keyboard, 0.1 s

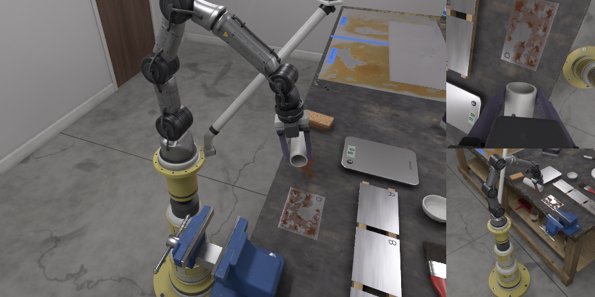R 209 556 613, 29 96 -6, -94 29 19, 48. Camera 663, 0 65 76, 100 0 0

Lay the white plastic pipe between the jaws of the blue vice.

> a12 r10 s16 e1 x10
